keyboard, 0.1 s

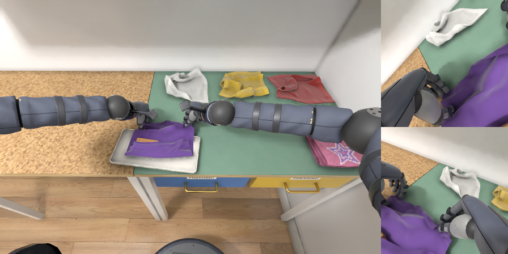R -13 546 447, -41 91 0, -8 -4 100, 0, tips 14 43 125, 22 54 127, 4 53 127, -13 47 122, -27 49 109. L -188 585 478, -3 100 0, -18 0 -98, 28, tips 15 -25 124, 21 -68 125, 4 -68 125, -13 -69 122, -27 -70 109. Base. Head 5 52. Camera 1400, 0 79 62, 100 0 0

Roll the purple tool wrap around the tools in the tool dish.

L> x10 middle 0 1 0 ring 0 1 0 little 0 1 0
